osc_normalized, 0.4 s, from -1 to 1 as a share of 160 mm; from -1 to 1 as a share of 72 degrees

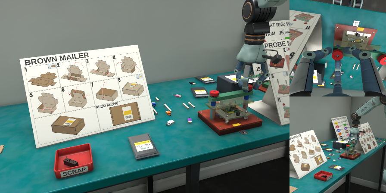R 380 -62 129, 0 0 -100, 38 93 0, 36, tips 0 -26 147, 23 13 147, -22 13 147. Base. Camera -232 486 424, 89 -24 -39, -28 -96 -5

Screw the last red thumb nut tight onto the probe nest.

[0.000, 0.000, 0.000, 0.003, 0.000, 0.683, 0.50, 0.000, 0.000, 0.000, 0.000, 0.000, 0.000, 0.000, 0.000, 0.000, 0.000, 0.000, 0.000]
